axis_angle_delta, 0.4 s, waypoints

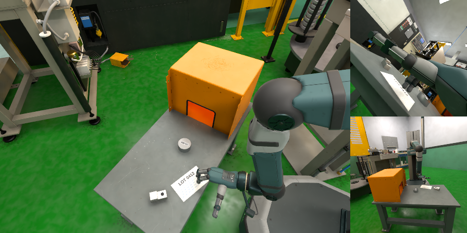R 492 114 28, 64 15 -75, 73 16 66, 13, tips 123 19 41, 21 47 121, 4 47 120. Camera 402 385 722, 36 -54 -76, -85 -52 -4

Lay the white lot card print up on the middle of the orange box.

position: 1.1 -0.3 -1.2; rotation: 0.17 -0.98 -0.10 7.3; gripper: 1.4; thumb: 0.0 0.0 0.0; index: 0.0 0.0 0.0; middle: 0.0 0.0 0.0
